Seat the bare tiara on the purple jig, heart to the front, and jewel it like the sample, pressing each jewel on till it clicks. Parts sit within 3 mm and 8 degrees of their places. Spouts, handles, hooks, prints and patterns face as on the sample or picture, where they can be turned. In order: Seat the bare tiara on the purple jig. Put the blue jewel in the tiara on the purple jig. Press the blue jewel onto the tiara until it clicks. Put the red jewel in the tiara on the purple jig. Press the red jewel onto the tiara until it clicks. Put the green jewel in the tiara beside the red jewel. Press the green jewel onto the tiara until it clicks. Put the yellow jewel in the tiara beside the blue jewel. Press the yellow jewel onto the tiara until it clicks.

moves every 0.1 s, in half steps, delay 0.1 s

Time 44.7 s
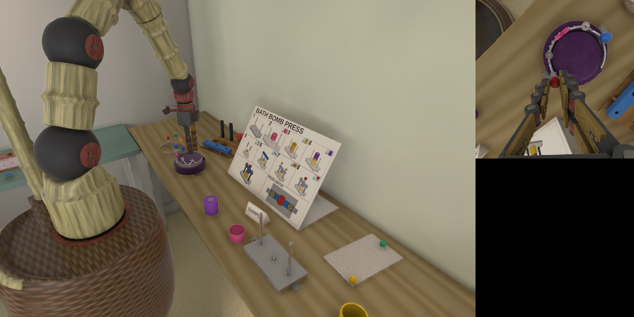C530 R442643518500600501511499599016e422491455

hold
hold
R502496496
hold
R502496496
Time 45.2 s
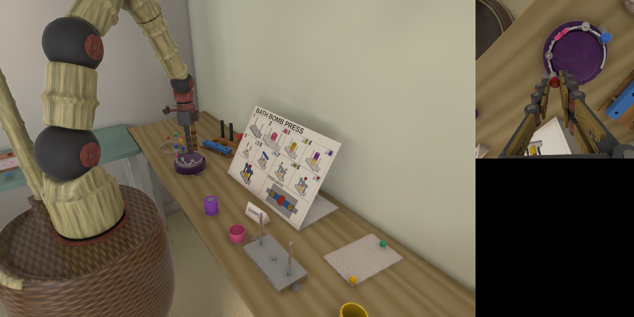C530 R442644518500600501511499599016e422491455

hold
hold
R500512496500502500500
R500526496500504500500
R499530494
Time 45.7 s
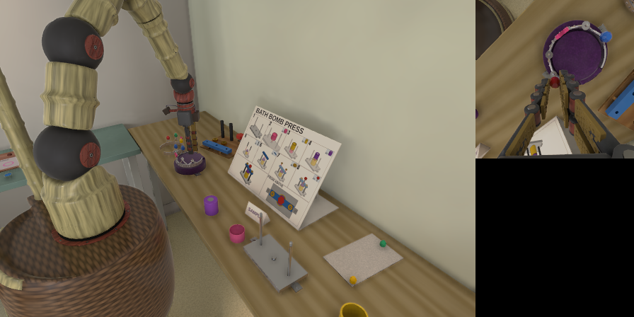C530 R442644518500600501511499599016e422491456

R500524496
R500516496502502500500
R498512496
R500506498
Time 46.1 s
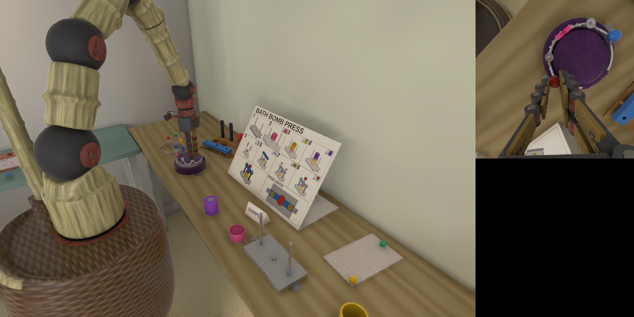C530 R442650518500600501513499599016e423494459

hold
hold
hold
R500496496500500500510
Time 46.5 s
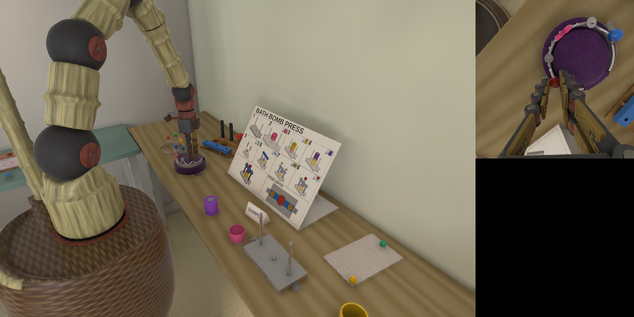C530 R442651518500600501513499599016e423495459

R500496498500500500507
hold
R500496498
hold
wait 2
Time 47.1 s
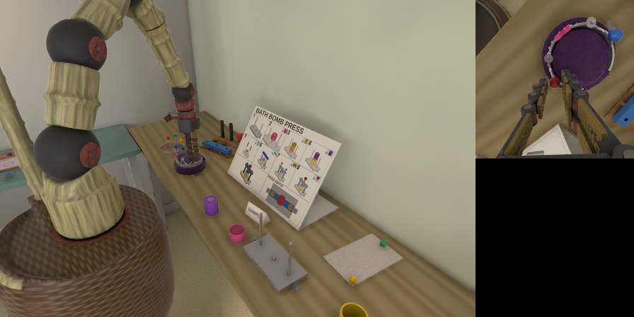C530 R442651518500600501513499599023e423495459

R500488496
R500476496500500500477
R500470500
R498474502
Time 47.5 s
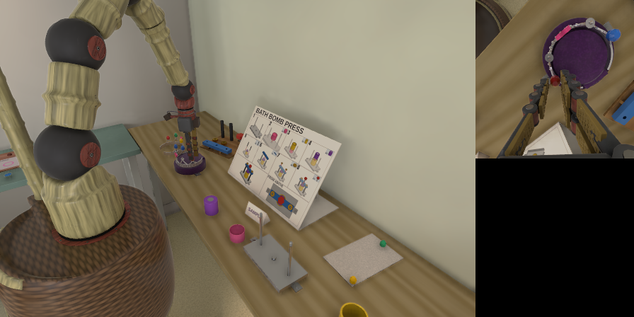C530 R442649518500600501513499599016e423494458

R498484504498500500500
R498494502
R500502498
R500504496
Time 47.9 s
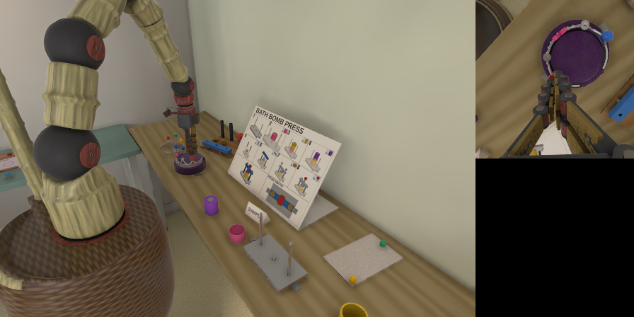C530 R442647519500600500513500599000e422493458

R500504496
R500508496
R500514496
R500516496
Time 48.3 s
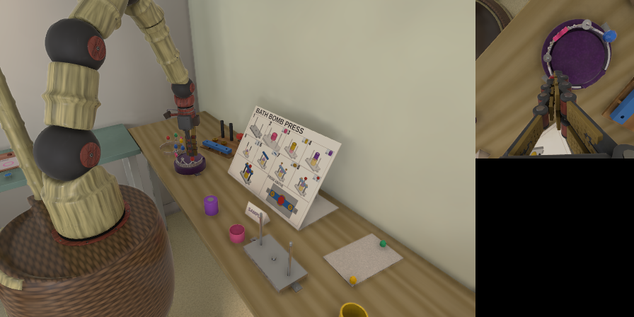C530 R442649519500600500513500599000e422494459

R499522494
R499526494
R499532494
R499536494
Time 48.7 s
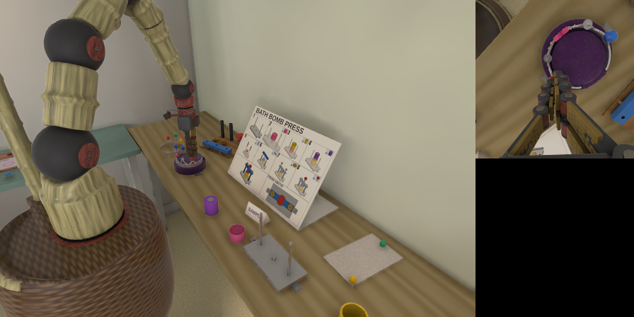C530 R442649519500600501513499599000e423495459

R499538494
hold
hold
R500506496
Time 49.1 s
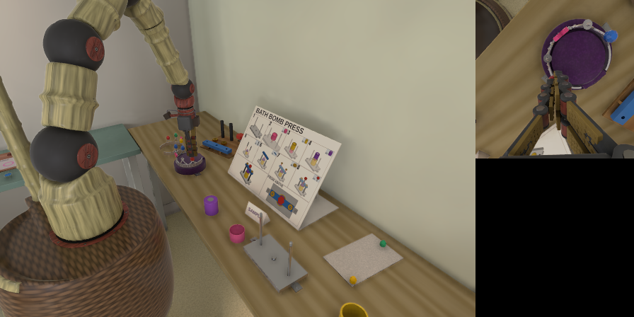C530 R442649519500600500513500599000e423495460

R503472494500498500531
R518440480
R536418457502496498500
R558432427502496496500
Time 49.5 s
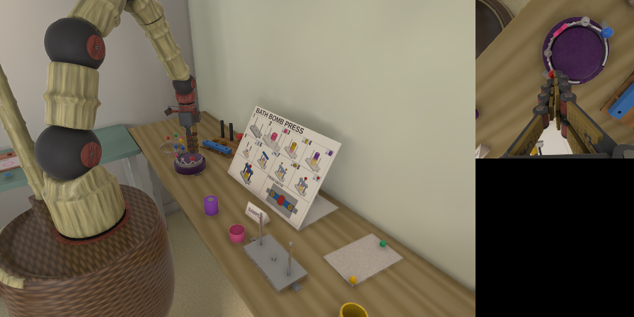C530 R446641516501600500512500599000e423489452

R575462413500496496500
R585482410498496496500
R587488414498496496500
R587486412498496496500
